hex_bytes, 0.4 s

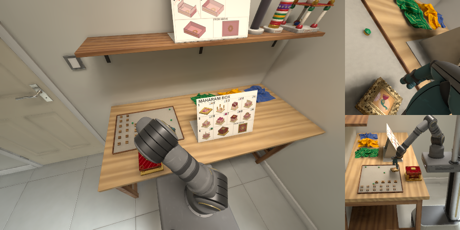R -37 664 418, 1 100 -1, 86 0 51, 75, tips 13 -4 105, 18 83 106, 4 85 105. Base. Camera 715, 0 75 67, 100 0 0

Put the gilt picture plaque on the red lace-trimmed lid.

8318468567FB80A7D114280181A8008008297FF80080D800800800800
